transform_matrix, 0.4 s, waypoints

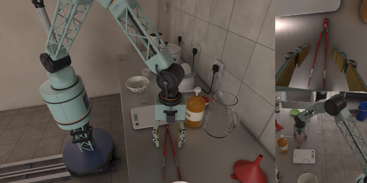R 617 -588 942, -2 -8 -100, 97 -22 0, 88. Camera 455 -1048 1585, 7 81 -58, 99 -14 -8
matrix: 0.221 0.975 -0.022 0.617 0.971 -0.222 -0.084 -0.588 -0.086 -0.002 -0.996 0.942; gripper: 0.088

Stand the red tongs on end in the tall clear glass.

matrix: 0.215 0.976 -0.021 0.617 0.973 -0.216 -0.084 -0.588 -0.086 -0.003 -0.996 0.942; gripper: 0.020
